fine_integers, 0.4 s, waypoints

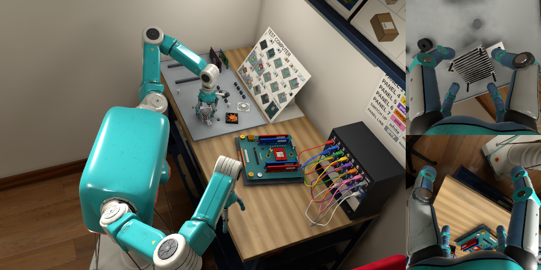R 367 -177 242, 0 -1 -100, -24 97 -1, 126, tips 0 -73 123, 72 0 123, 0 72 123, -72 0 123. L 271 479 63, 0 0 -100, 67 -75 0, 73, tips 0 43 123, 44 0 123, 0 -44 123, -43 0 123. Base. Camera 312 -854 1326, -2 68 -73, 99 9 5
36680,-17651,24177,-3754,31188,-85,12610,0,-7257,12321,7239,0,12327,0,7238,12328,-7240,0,12327,27147,47890,6252,-29317,-11196,-67,7334,0,4307,12273,4356,0,12277,0,-4367,12298,-4350,0,12293,0,0,0

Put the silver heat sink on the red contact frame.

36689,-17647,24165,-3754,31188,-87,12610,0,-7253,12323,7235,0,12329,0,7235,12329,-7235,0,12329,27079,47863,4169,-29314,-11198,-45,7385,0,4316,12286,4348,0,12287,0,-4399,12301,-4383,0,12295,-16,4,1
